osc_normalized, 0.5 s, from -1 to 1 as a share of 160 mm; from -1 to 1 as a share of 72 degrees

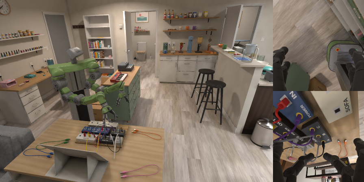R 688 69 926, 49 12 -86, -24 97 0, 126, tips 18 -83 143, 18 82 143, -18 18 146, -18 -18 147. L 362 386 853, 0 0 -100, 0 -100 0, 126, tips 18 74 147, 18 -74 147, -18 -74 147, -18 74 147. Base. Camera 1777 -420 1775, -73 53 -43, 60 80 -4

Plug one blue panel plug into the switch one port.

[-0.098, -0.024, 0.175, 0.000, 0.000, 0.000, -1.00, 0.000, 0.000, 0.000, 0.000, 0.000, 0.000, 0.000, 0.000, 0.000, 0.000, 0.000, 0.000, 0.000, 0.000, 0.000, 0.000, 0.000, 0.000, -1.00, 0.000, 0.000, 0.000, 0.000, 0.000, 0.000, 0.000, 0.000, 0.000, 0.000, 0.000, 0.000, 0.000, 0.000, 0.000]
